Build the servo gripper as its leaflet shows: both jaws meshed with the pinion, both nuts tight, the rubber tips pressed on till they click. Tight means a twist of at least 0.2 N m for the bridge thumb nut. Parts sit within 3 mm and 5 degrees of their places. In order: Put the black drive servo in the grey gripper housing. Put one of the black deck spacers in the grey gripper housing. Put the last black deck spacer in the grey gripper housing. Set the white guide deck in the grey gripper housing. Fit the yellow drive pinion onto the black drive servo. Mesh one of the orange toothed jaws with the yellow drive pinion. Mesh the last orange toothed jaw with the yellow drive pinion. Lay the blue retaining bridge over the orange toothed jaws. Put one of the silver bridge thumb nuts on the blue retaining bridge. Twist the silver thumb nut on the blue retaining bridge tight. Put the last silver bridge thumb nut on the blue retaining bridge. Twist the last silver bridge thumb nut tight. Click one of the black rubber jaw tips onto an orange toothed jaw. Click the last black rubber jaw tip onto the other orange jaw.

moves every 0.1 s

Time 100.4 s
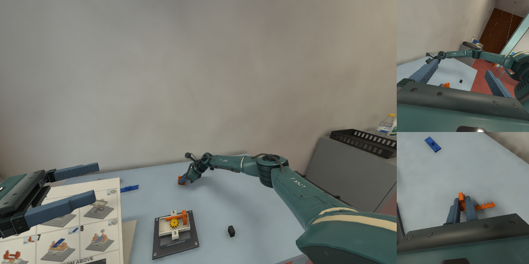C522 R470633395430571511517501599013e554566335 L444548306583508555556488418110e383593220

R500499500
R500495500
R500488500e502489503
R500483500
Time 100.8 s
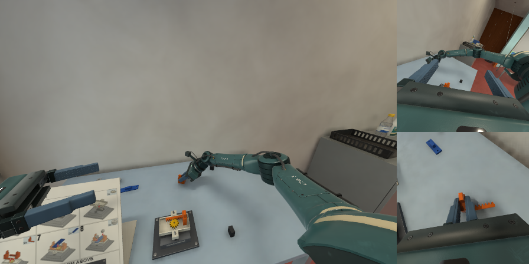C522 R470630395430571511517501599013e554564336 L444548306583508555556488418110e383593220

R500482500
R500489500
hold
hold
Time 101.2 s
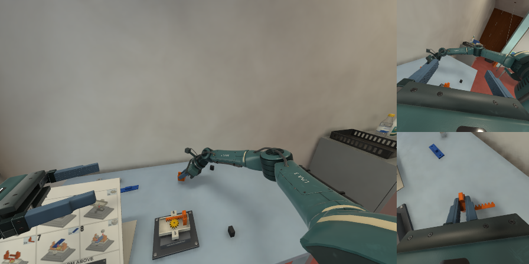C522 R470626395430571511517501599013e556561336 L444549306583508555556488418110e383593220

R500483500
R500466499
R500453497500501500500
R499449494500503500500
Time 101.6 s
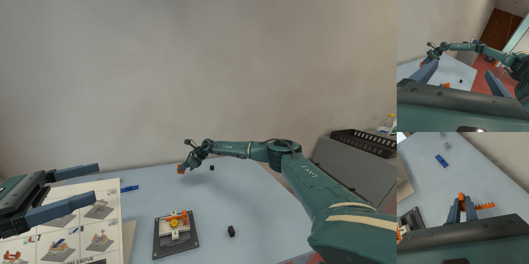C522 R470610394430571513518501598013e560554336 L444549306583508555556488418110e383593220

R498450486500508500500
R497457476500512500500
R496471472499514500500
R495483472499515500500e505460493
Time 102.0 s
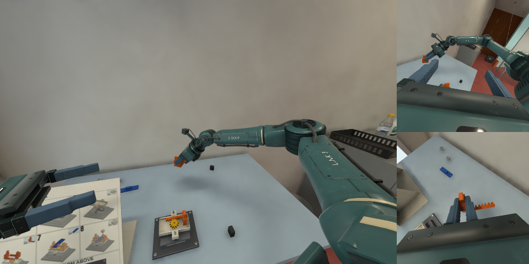C522 R469594384434571525536500593013e568537334 L444548306583508555556488418110e383593220

R496491472499514500500e500464493
R497496472499514500500e500478495
R497499473499514500500e501494498
R496500472499515500500e502505501
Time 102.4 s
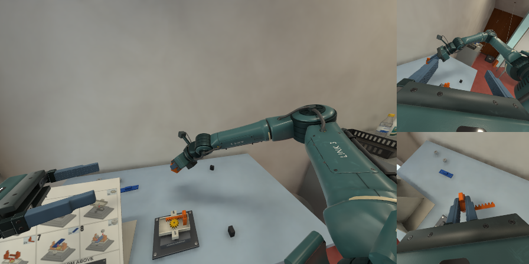C522 R468592372442572538555500583013e568527332 L444548306583508555556488418110e383593220

R496500468499518500500e495509504
R496499465500519500500e488504505
R495499464500519500500e479500506
R495500464500520500500e471498507
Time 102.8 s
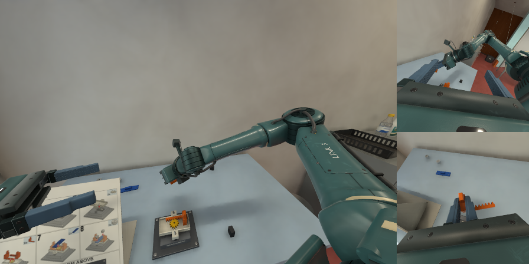C522 R466592356455572553577500564013e563529334 L444549306583508555556488418110e383593220

R496501464500520500500e465497507
R497503464500519500500e458497505
R498505463500519500500e453498503
R498512464500519500500e448505501
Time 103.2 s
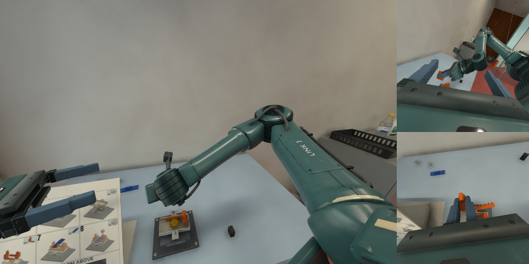C522 R465594339472571564592500539013e545528336 L444548306583508555556488418110e383593220

R497520466500518500500e448514500
R498528475499513500500e458519498
R499534487499507500500e474521499
R500533496
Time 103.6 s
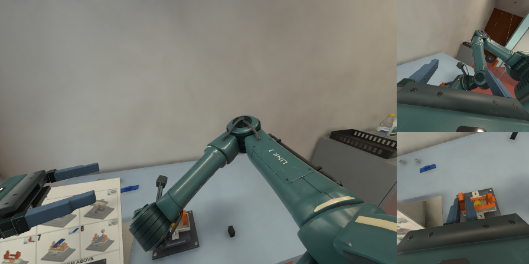C522 R464607330484572568597500524013e528535336 L444548306583508555556488418110e383593220

R501528499
R501521500500500500500
R500516500
R500512500
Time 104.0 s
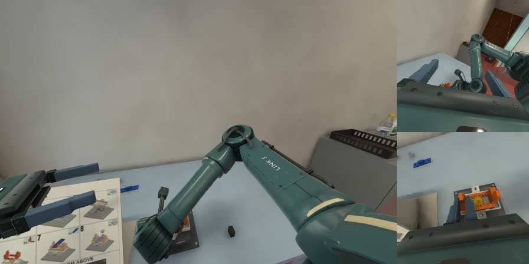C522 R464615330484572568597500523013e525542336 L444548306583508555556488418110e383593220

R500508500
R500504500
hold
hold
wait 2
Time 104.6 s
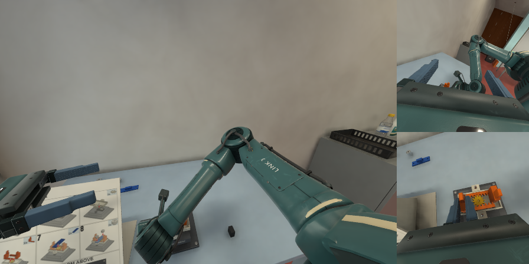C522 R464617330484572568597500524013e525544336 L444548306583508555556488418110e383593220

R499503500
R499505499
R499506499501501500500
R500506500
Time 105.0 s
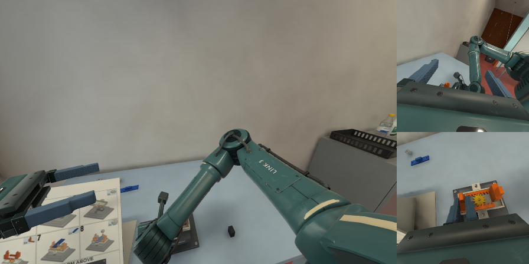C522 R464619330484571568597500523013e524545336 L444548306583508555556488418110e383593220

R500508500500500500500e498502500
R500509500e497502499
hold
R499502500
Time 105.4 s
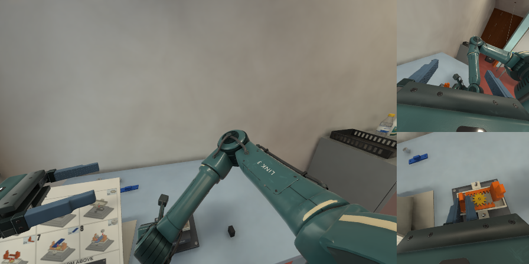C522 R464621330484571568597499523013e523546335 L444548306583508555556488418110e383593220

hold
hold
R500501500
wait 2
R500501500499500500510
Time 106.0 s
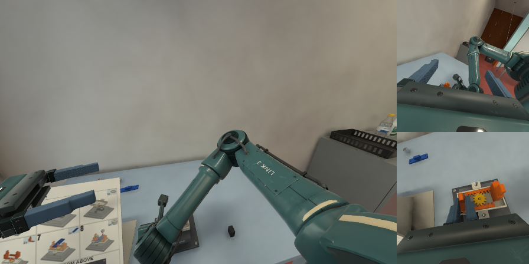C522 R464621330484571568597499523013e522546335 L444548306583508555556488418110e383593220

R500501500499500500507
hold
hold
hold
hold
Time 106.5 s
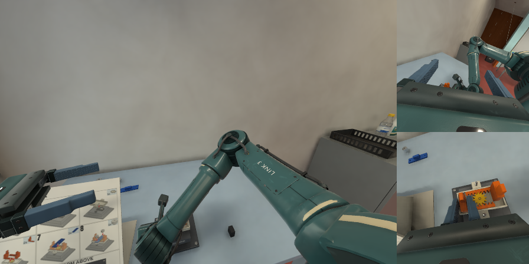C522 R464622330484572568597500523020e523546335 L444548306583508555556488418110e383593220

R502491491
R504480483
R505471484
R505464491
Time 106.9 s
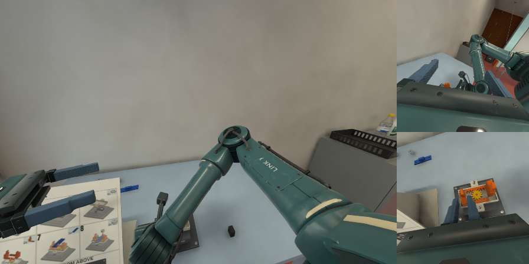C522 R465612324484572568597500523020e523543335 L444548306583508555556488418110e383593220

R505457502500499500500e515471501
R505455514500497500503e526467501
R505463529500492500500
R505474541499488500500
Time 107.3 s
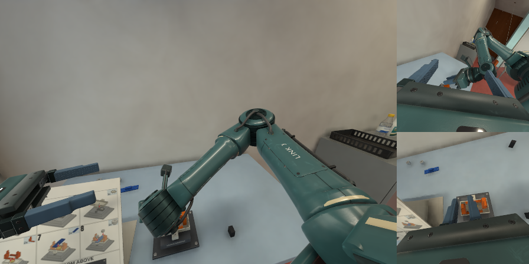C522 R468595333478572566595500532023e535530336 L444548306583508555556488418110e383593220

R506485547498485499500
R505493549499482499500
R505497548499481499500e549501493
R507499546499482499504e541502492
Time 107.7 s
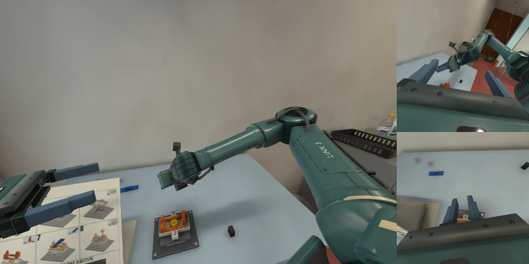C522 R470591354463574556583500555023e559529335 L444548306583508555556488418110e383593220

R508500544499482499500e535504492
R510501540498481499500e527503492
R512500536498481499500
R514500534499482499504
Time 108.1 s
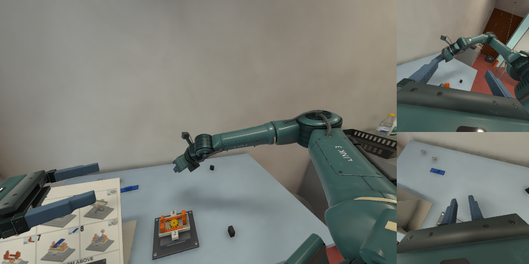C522 R475592372450576541565501576030e571530332 L444548306583508555556488418110e383593220

R516500531500482499500
R517500528500482498500
R519501527500482498500
R520503526499482498503
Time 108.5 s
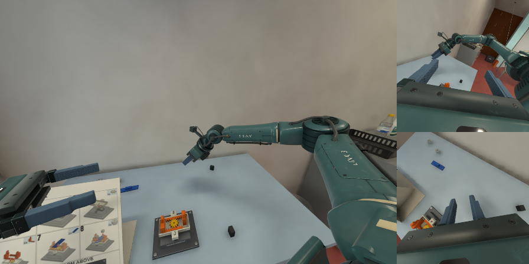C522 R483592384443578526542501591034e576534330 L444548306583508555556488418110e383593220

R520505526499482498500
R519508526500484498500
R515511522500488499500
R509511516500493500500
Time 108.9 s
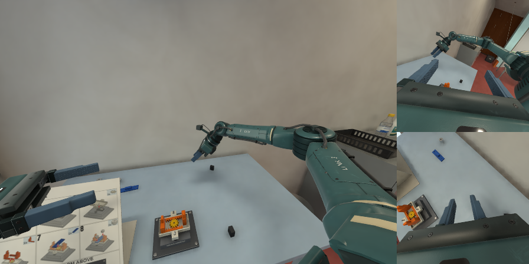C522 R490596395439579513522502597034e573541332 L444548306583508555556488418110e383593220

R504507509
R501502503
hold
hold
B500500501
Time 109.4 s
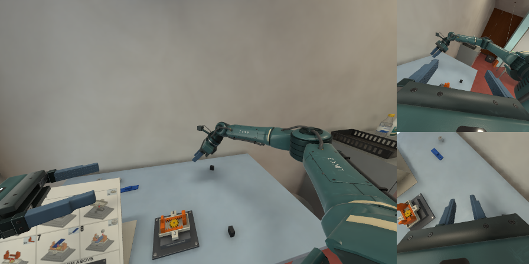C522 R490597396439579512521501598034e572542333 L444548306583508555556488418110e383593220

B502499508
B504498520
B507496535
B509495548
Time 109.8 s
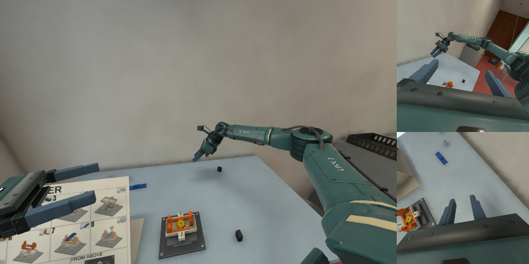C522 R490597396439578512522501598034e574542331 L444548306583508555556488418110e383593222

B512494558
B513494565
B514493570
B514493571
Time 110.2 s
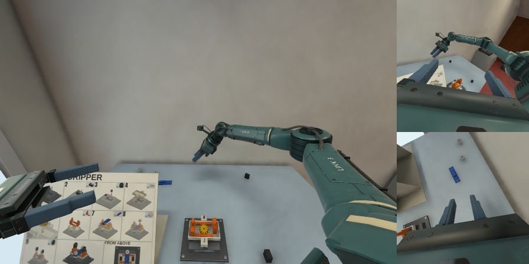C522 R490597396439579512521501598034e575542330 L444548306583508555556488418110e383593222

B514493569
B513494564
B511494557
B509495546
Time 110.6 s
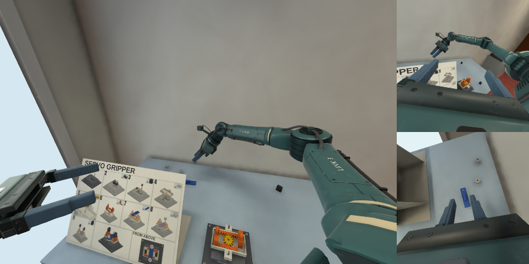C522 R490597396440579512521501598034e574542331 L444549306583508555556488418110e383593221

B506497533
B503498519
hold
hold
